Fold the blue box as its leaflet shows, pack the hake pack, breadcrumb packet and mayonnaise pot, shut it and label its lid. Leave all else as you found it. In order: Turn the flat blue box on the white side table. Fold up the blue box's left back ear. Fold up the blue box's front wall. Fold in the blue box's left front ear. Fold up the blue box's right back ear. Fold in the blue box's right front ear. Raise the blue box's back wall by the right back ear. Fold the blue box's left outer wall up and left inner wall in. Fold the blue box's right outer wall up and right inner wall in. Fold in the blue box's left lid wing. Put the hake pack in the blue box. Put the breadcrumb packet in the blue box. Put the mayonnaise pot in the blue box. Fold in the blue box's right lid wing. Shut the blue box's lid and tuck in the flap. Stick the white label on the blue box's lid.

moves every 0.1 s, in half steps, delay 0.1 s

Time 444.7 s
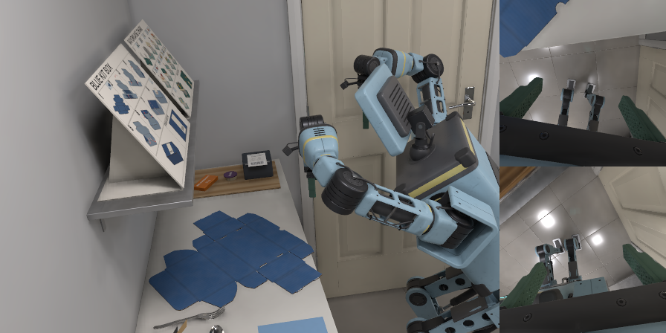C526 R592668669500600500527500596110e658632704 L534691595500600500526500597110e546656521

hold
R500498500 L500496500
R501490499e504488496 L500490500e495504503
R503480500e505476494 L501480501e490504505
R501472499e508468494 L501472499e493496505
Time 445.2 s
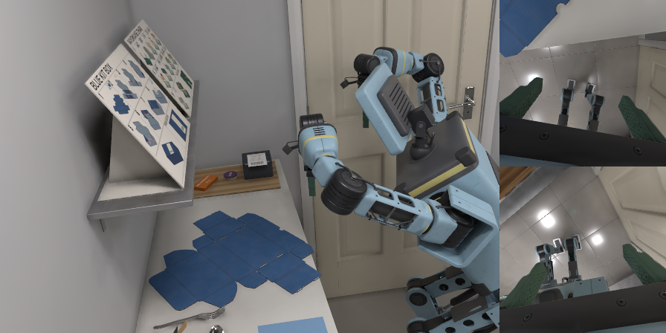C526 R592667669500600500527500596110e658632704 L534690595500600500526500597110e546656521

R500466500e507462493 L501466499e496486504
R500458500e507458493 L500458500e499480507
R500450500e505456491 L500450500e500474508
R500450500e505456491 L501450501e500472508
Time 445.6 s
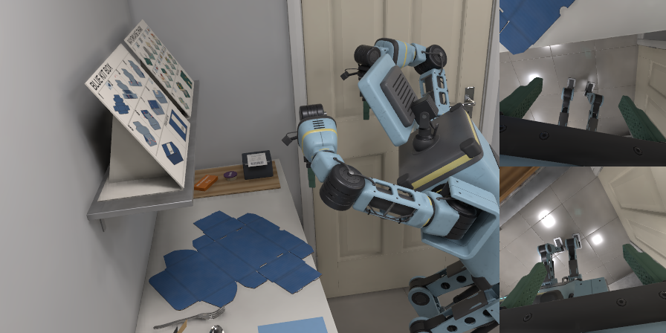C526 R593656669500600499527501596110e660621701 L534679595500600500526500597110e545652523

R500456500501500501500e507456493 L500456500500500503500e502472507
R500458500e505458494 L500458500e502470504
R500462500e504460496 L500460500500500500500e503468503
R500460500e504460496 L500462500e504468504
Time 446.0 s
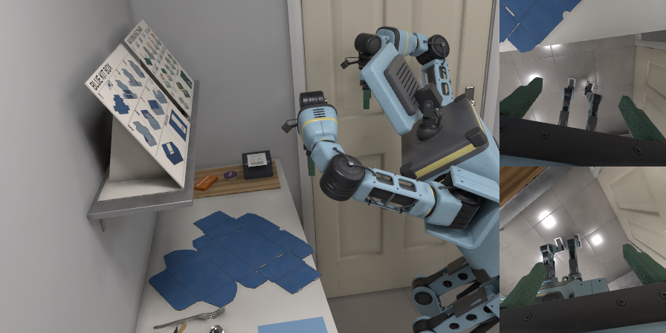C526 R593647669499600500527500596110e661611700 L535670595499600500526500597110e546645524

R500462500e505460494 L500462500e503468503
R500460500e505458494 L500458500e504466504
R500460500e504458496 L500458500e504466504
R500456500e504458496 L500458500e504464504
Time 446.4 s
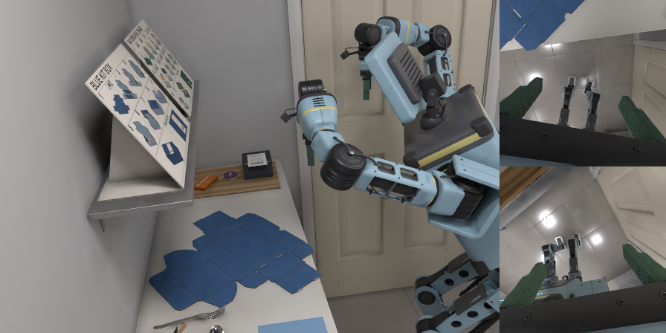C526 R593638669500600500527500596110e662602699 L535660595499600501526500597110e546638525

R500458500e505458494 L500460500e506464503
R501460499e507458495 L500460500e506464503
R501462499e505458497 L500460500e506464503
R500458500e507456495 L501456501e507460501
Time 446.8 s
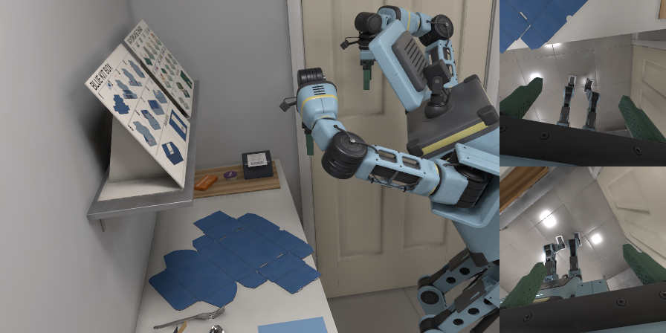C526 R593629669499600500527500596110e663593697 L535651595499600501526500597110e548630526

R501458501499500501500e507454495 L501458501500500503500e507460501
R503454500500500503500e508452494 L501454499e510458501
R501458499e507452493 L501456499e510458501
R501460499e505452491 L500460500e511460502
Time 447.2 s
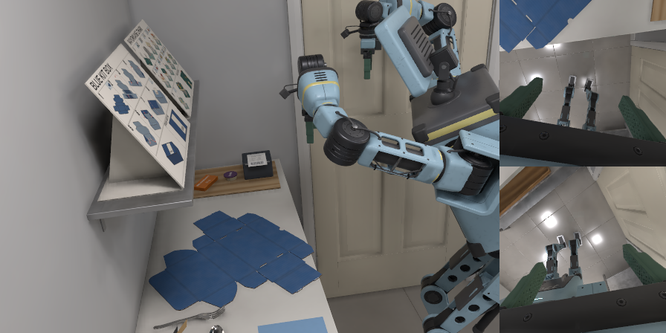C526 R593619669498600500527500596110e664583696 L535642595498600501526500597110e550621526

R500460500e507452493 L500460500e513460501
R500456500e507450493 L500458500e516456501
R501458499e508448491 L501458501e517456502
R501460499e508448491 L503460500e520456502
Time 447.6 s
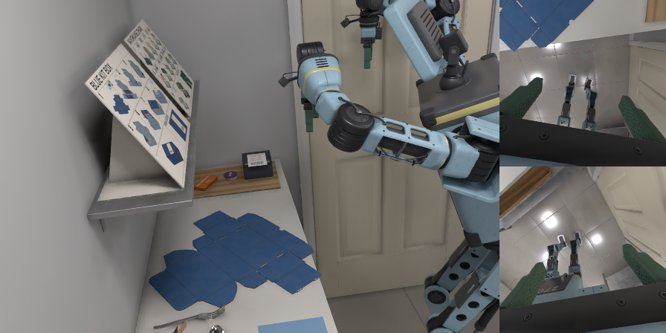C526 R594610669498600500527500596110e666572694 L535632595498600501526500597110e553611527

R500458500e508448488 L500458500e524456503
R499460501e506450487 L497462500e526456504
R496470502e504454487 L497472500e527462506
R496480502499500499500e501460487 L497482500e529470507
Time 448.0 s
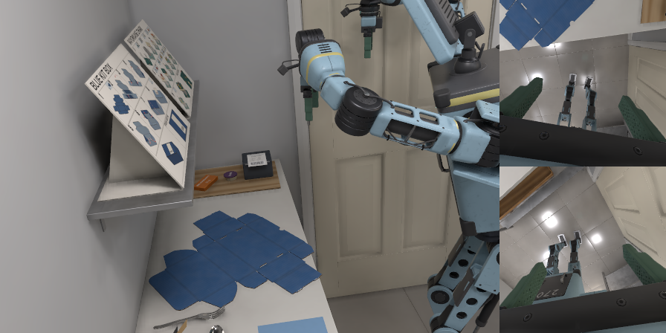C526 R593602669499600500527500596110e667561691 L535624595498600501526500597110e559602528

R494490500e497474492 L496492502500500497500e520484507
R493500502500500497500 L496504502e507500507
R495506503 L496510502
hold
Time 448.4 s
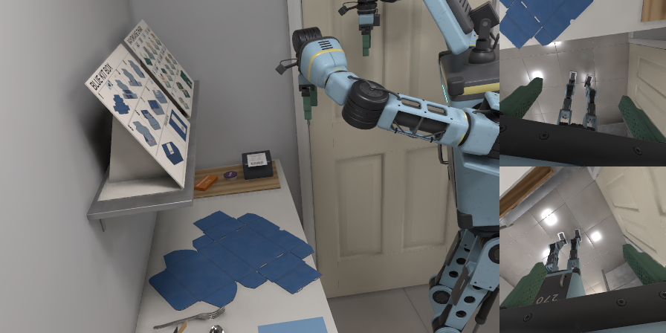C526 R592602669501600499527500596110e665558690 L534625595500600500526500597110e561601530

hold
R504494498 L504492498500500500500
R500498500500500500470 L501496499500500500460
R481516512e478518521 L506524484500500500460e498500469
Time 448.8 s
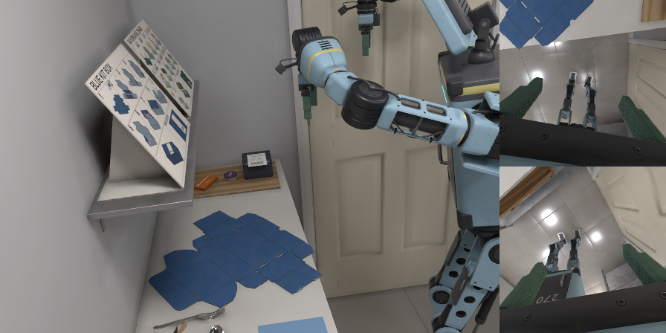C526 R592601669500600500527500596110e665557690 L534624595500600500526500597108e561601530

R455540529e454542545 L515560462501500501460e497502428
R440556540e439556553 L517582451503500500460e500502414
R437558543e440560549 L519588452501500499460e501512423
R437558543e445552534 L517590457500500500460e498530436
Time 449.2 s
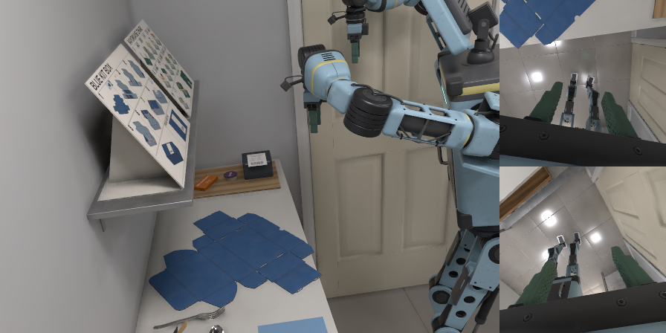C526 R581612677501600500527500596080e653568700 L537641586500600501526499597043e561602514

R439558542 L515592462500500500460e496542448
R439558542 L512594463499500499472e498546455
R437554540500500503500e454540512 L509594463e501544457
R458540529e467536513 L509594465
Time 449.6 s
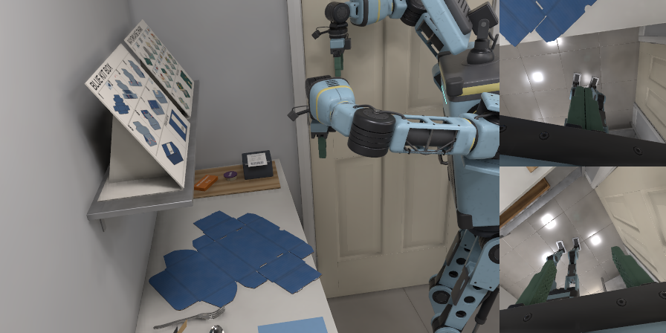C526 R567625686501600500527500596080e642576703 L540662578500600500526500597000e560612503

R482520514e486516506 L511596467e502556462
R499498501 L512592465
L515596462
L511594464
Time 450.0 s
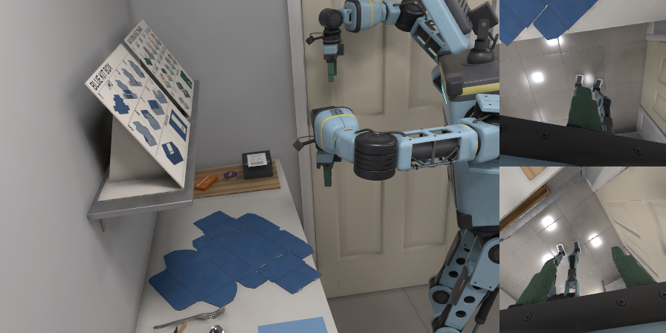C526 R565628688500600499527500596080e640579704 L542680571500600500526500597000e561621497

L509594465
L507566477
L504526490
hold
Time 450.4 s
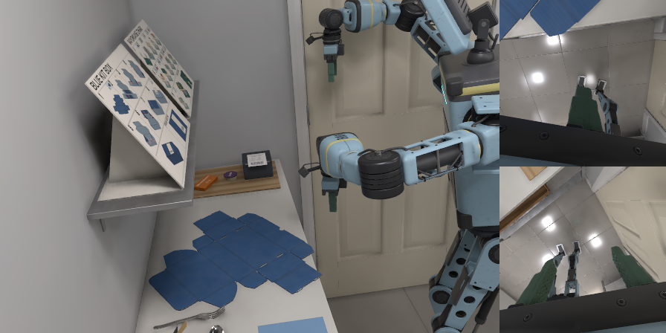C526 R565627688500600500527500596080e640579704 L544697565500600500526500597000e563630491

hold
R500476500
R500450500 L499500499
R500440497
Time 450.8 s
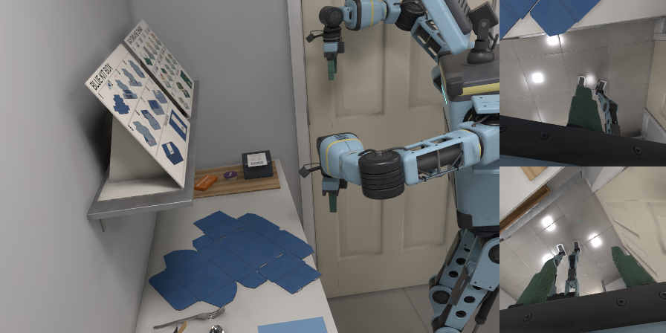C526 R565622688500600499527501596080e640577702 L544697565500600500526500597000e563630491

R501448499
R500468500
R500488500
hold
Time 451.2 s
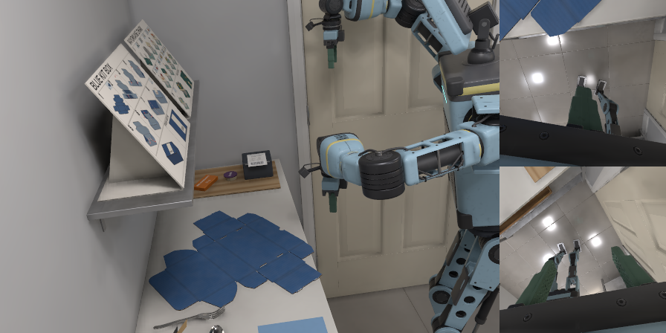C526 R565615688500600500527500596080e640574700 L544697565500600500526500597000e563630491

hold
R500476500
R500452500
R501440499
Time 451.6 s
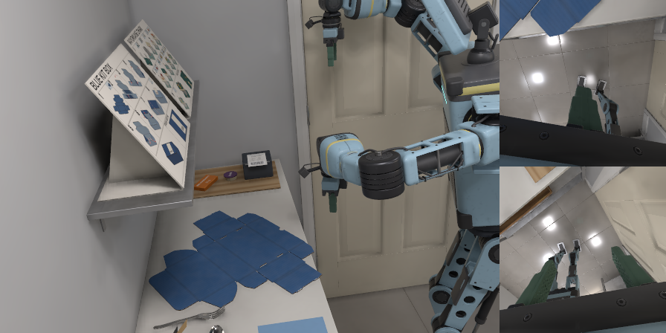C526 R565611688500600500527500596080e639574699 L544697565500600500526500597000e563630491

R501446499
R501468499
R500490500
hold
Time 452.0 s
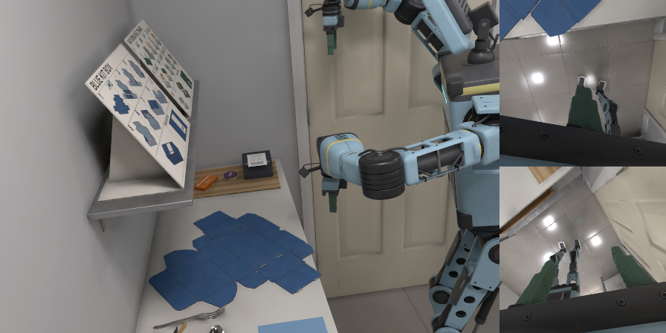C526 R565602688500600500527500596080e638571695 L544697565500600500526500597000e563630491

hold
R523478502
R546456506
R557444505
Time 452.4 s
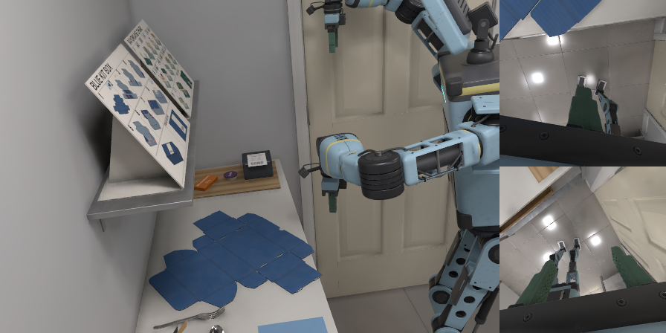C526 R568599688500600500527500596080e639570695 L544697565500600500526500597000e563630491

R555448504
R553448504
R547452505
R530470503
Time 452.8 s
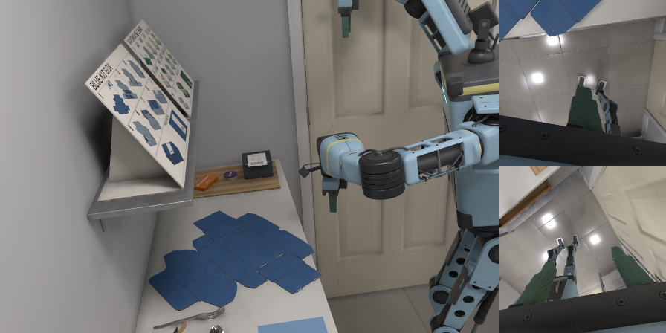C526 R581586689500600499527501596080e650566696 L544697565500600500526500597000e563630491

R511490502
hold
hold
hold
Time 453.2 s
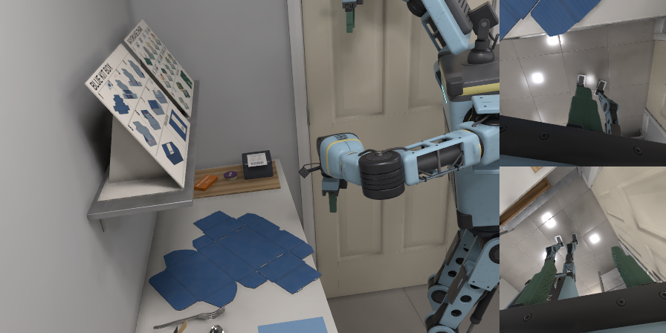C526 R582585690500600499527501596080e650566696 L544697565500600500526500597000e563630491

B506502504
B516505512
B527509520
B538513528
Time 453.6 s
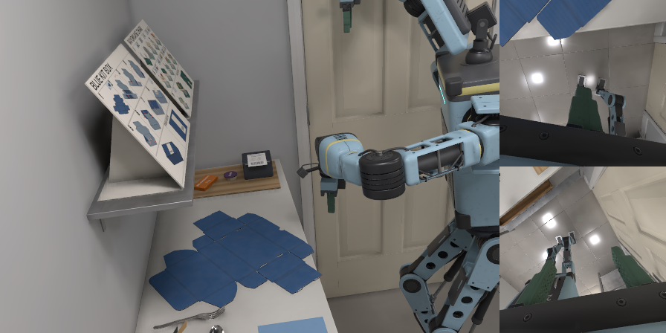C526 R574585687499600499524501597080e640565695 L539696561499600500523500597000e559630488

B547516534
B553518539
B557520543
B560522545
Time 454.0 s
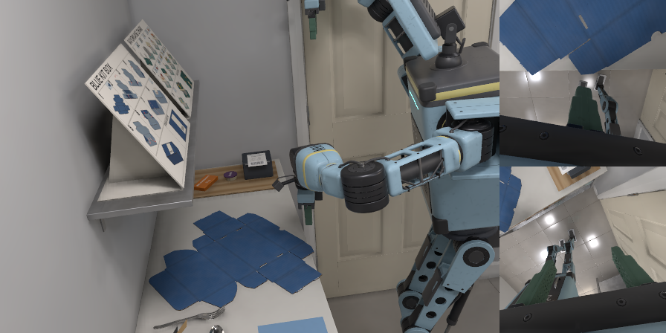C526 R538585674500600499512501599080e604566690 L518697545500600500511500599000e547630475

B561522545
B560521544
B555519542
R504498501 B549517537
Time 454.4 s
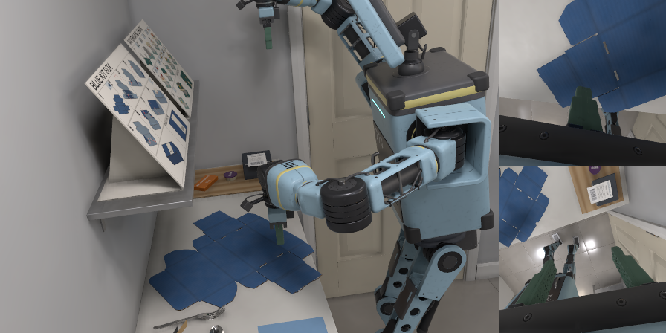C526 R498585654501600500499500600080e562566679 L496697523500600500498500600000e536630458

B542514531
B533511524
B522508517
B511504509
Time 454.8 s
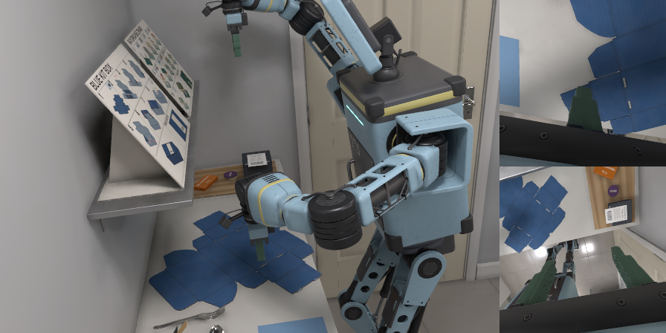C526 R478585641501600500492500600080e542565672 L486697510500600500491500600000e530630449

hold
hold
hold
hold
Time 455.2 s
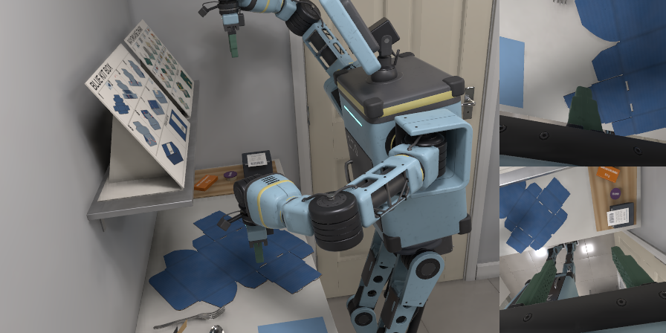C526 R478585640500600499491501600080e538565670 L486696509500600500490500599000e530630447

hold
hold
L501498501
hold
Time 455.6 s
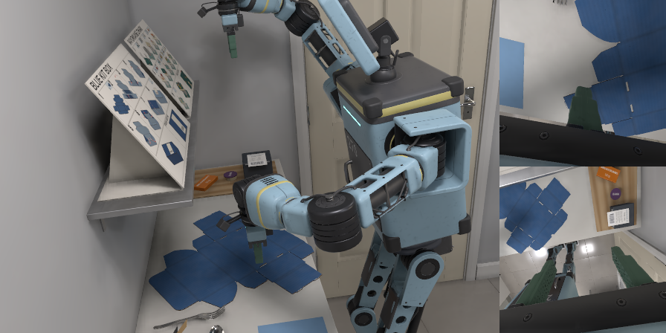C526 R477585639500600500491500600080e538566670 L485697509500600500490500599000e530630447

hold
hold
R499500501
R502502507499498501500
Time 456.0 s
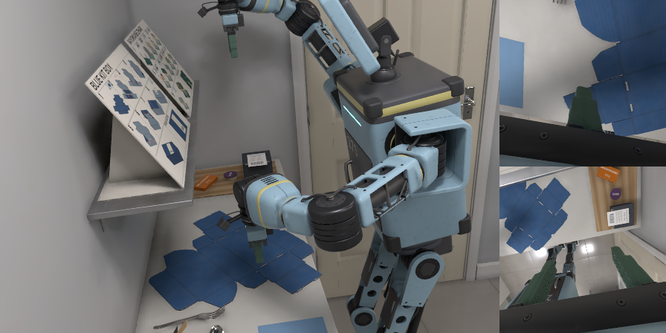C526 R477585639500600500491500600080e538566670 L485697509500600500490500599000e530630447

R504508517496496504500
R503514527492494506500e523508531
R503520535488490508500e533510541
R506526541485486511500e540518552
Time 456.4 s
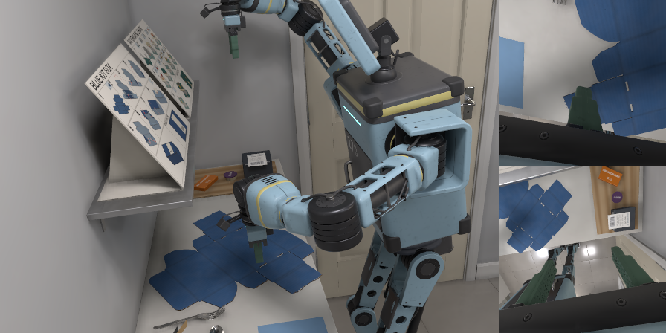C526 R477588645496600494486506599080e542567676 L485697509500600500490500599000e530630447

R508534545482484514500e547528561
R509548543480480514500e549538565
R513554536475476516500e549548568
R514560526473474518500e549558568
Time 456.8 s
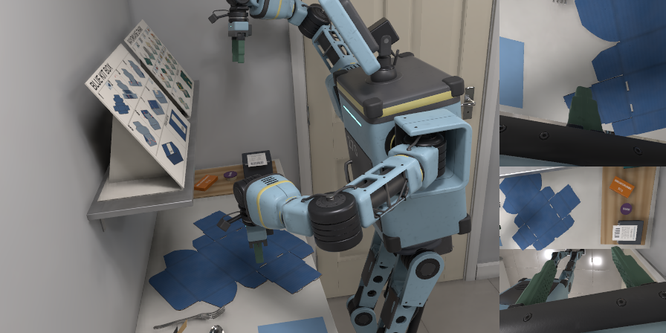C526 R480598653488597477470518593080e553575690 L485697509500600500490500599000e530630447

R513568512471472520500e549568565
R515570495469470520500e540578560
R517568478467468522500e533584553
R518564459466468523500e527586545
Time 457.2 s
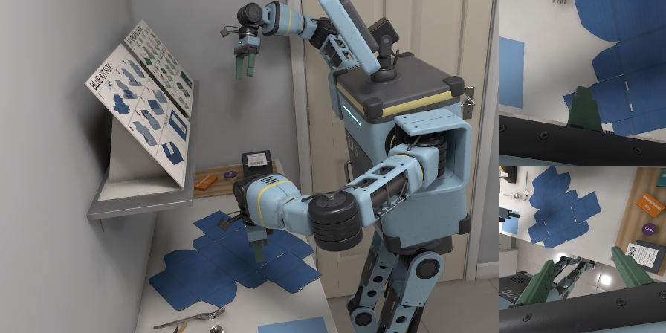C526 R483613653481585452446532578080e562592704 L485697509500600500490500599000e530630447

R520554445465468525500e520586537
R522546436467470524500e510584528
R522536434470472524500e504578520
R522524434473474521500e498572514
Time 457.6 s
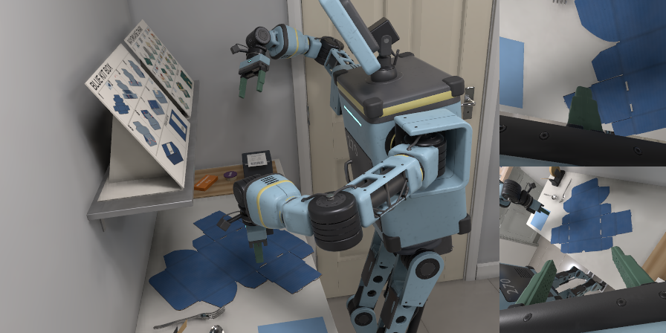C526 R488623639480567428424536554080e565610710 L485697509500600500490500599000e530630447

R524514438476478518500e492562506
R521510449480482514500e493550505
R516506461485486511500
R511504475491492508500
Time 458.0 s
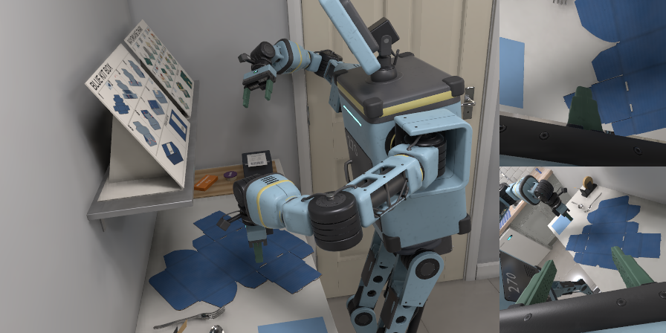C526 R492625628484553417414534538080e564619711 L485696509500600500490500599000e530630447

R505502488495496503500
hold
hold
hold
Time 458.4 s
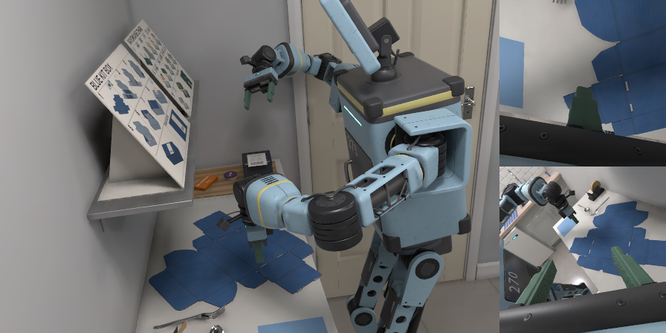C526 R493626626485550415412533535080e563623711 L485697509500600500490500599000e530630447

hold
R499502501
R493506505
R488512508499500501500e497520500
R484520512499500504500e490538499
R477528514499500504500e487546496
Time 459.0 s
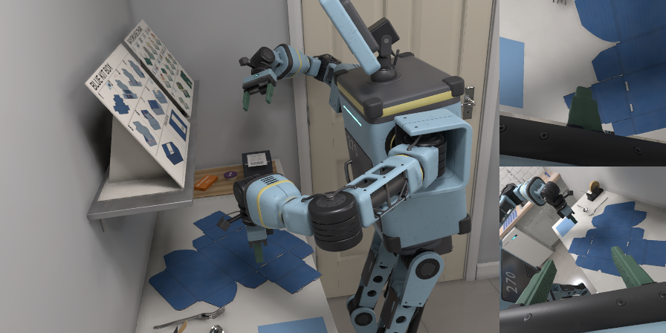C526 R490629628485549414412532534080e562627711 L486697509500600500490500599000e529630447

R471534514497498506500e481546494
R468544512e478552491
R465556506499496504500e474560487
R462562498500494506500
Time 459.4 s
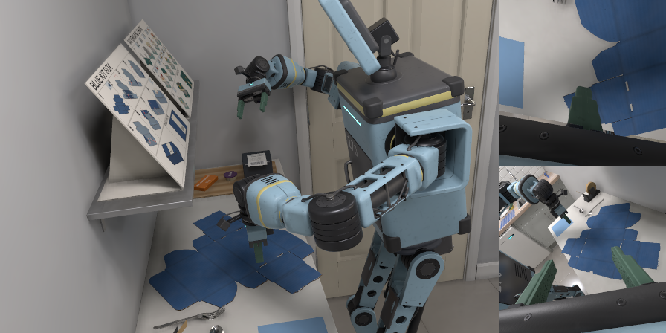C526 R484638630485547413410529532080e557638709 L485697509500600500490500599000e530630447

R460570488502492504500
R460576475503488503500
R461582460504484504500
R463586445507480507500
